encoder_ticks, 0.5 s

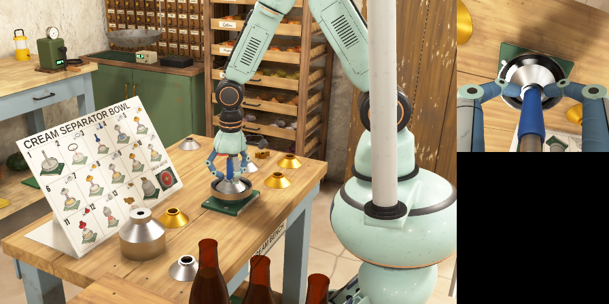R joints -19 19 128 -7 25 -50, 337 122 889, 0 0 -100, 26 97 0, 37, tips 0 -27 132, 23 13 132, -23 13 133. Torso joints 276. Base. Camera -255 1167 1480, 46 -80 -39, -87 -50 0
1832,2269,3510,1973,2330,1477,37,0,-27,132,23,13,132,-23,13,133,276,0,0,2048

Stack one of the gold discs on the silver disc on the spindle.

1829,2220,3504,1984,2384,1467,41,0,-28,132,24,13,132,-25,14,132,276,0,0,2048
